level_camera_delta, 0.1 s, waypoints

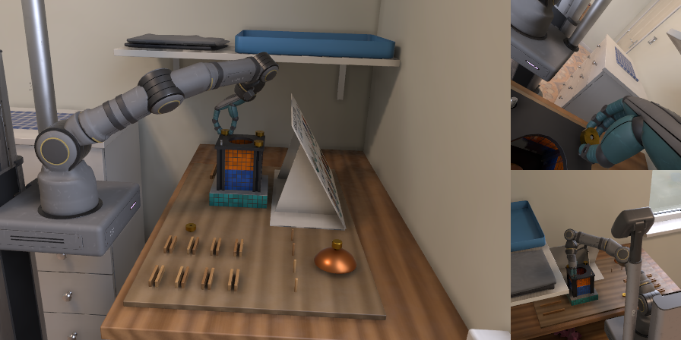R -75 350 1298, 0 100 0, -93 0 38, 19, tips 13 24 104, 20 56 105, 5 55 105. Base. Camera 1344, 1 34 94, 100 -3 0

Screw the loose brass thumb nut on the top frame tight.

R500500500500544500485t501510497i499496499m500496498 B500500500
